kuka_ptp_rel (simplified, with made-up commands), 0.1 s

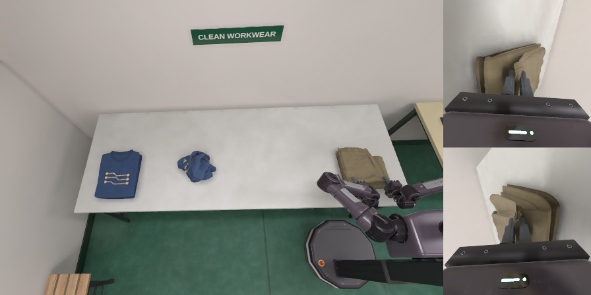R joints 78 31 -122 126 -64 -89 91, 420 -110 59, 85 1 -53, -53 0 -85, 8. L joints 72 32 -116 125 -55 -91 77, 419 91 59, 85 1 -53, 53 0 85, 9. Torso joints 724. Base. Camera -52 891 1554, 44 4 -90, 0 -100 -4

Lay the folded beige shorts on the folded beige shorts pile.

R: PTP_REL {A1 -0.76, A2 0.24, A3 0.68, A4 0.04, A5 0.07, A6 -0.43, A7 -0.70}
R: GRIP(4.3)
L: PTP_REL {A1 -0.06, A2 -0.10, A3 -0.32, A4 0.03, A5 0.06, A6 -0.25, A7 0.22}
L: GRIP(5.5)
